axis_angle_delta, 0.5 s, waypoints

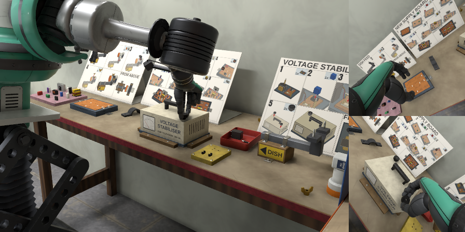R 460 -233 828, 0 1 -100, 94 35 0, 17, tips 15 30 124, 24 60 126, 6 63 126, -10 41 57, -21 40 52. L 449 245 952, -1 0 -100, -100 1 1, 43, tips 15 -18 124, 24 -76 126, 6 -76 125, -10 -40 66, -22 -39 60. Base. Camera -419 -914 1192, 73 60 -32, 64 -77 1

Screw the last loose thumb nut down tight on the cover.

right position: 0.1 -0.1 0.2; rotation: 0.00 0.00 -1.00 56.4; gripper: 0.2; thumb: 0.2 2.3 -0.8; index: -0.2 -1.4 -0.5; middle: -0.1 -1.6 -0.7; ring: -0.1 0.1 -0.1; little: 0.0 0.1 -0.1
left position: -0.1 0.0 0.0; gripper: 4.3; thumb: 0.0 -0.1 0.0; index: 0.0 0.0 0.0; middle: 0.0 0.0 0.0; ring: 0.0 0.0 0.0; little: 0.0 0.0 -0.1
base: 0.0 0.0 0.0
